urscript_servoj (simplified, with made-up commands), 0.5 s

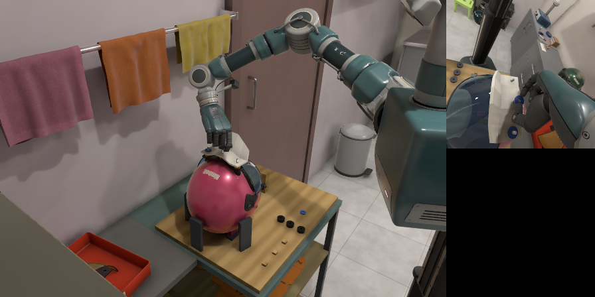R joints -60 131 32 79 153 -81 -124, 487 -296 1090, 1 0 -100, -57 82 0, 7, tips 18 31 107, 18 62 107, 6 45 64, -10 42 57, -22 41 52. Torso joints 822. Base. Camera 330 646 1639, 14 -86 -50, -99 -16 0
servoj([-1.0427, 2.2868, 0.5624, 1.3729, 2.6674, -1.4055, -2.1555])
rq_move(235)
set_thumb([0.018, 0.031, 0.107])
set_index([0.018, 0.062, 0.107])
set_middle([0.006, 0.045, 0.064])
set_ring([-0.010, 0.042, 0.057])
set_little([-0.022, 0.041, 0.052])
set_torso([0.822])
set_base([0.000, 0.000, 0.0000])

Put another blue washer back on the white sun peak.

servoj([-1.0658, 2.2866, 0.5662, 1.3721, 2.6638, -1.3872, -2.1644])
rq_move(255)
set_thumb([0.018, 0.034, 0.105])
set_index([0.018, 0.057, 0.105])
set_ring([-0.011, 0.042, 0.058])
set_little([-0.021, 0.041, 0.052])
